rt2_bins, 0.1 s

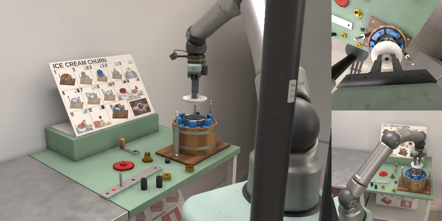R 633 -147 232, 0 0 -100, 78 -62 0, 28. Base. Camera -409 505 512, 86 -43 -27, -45 -89 -1

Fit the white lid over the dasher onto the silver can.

0 127 128 123 128 128 128 218 128 128 128
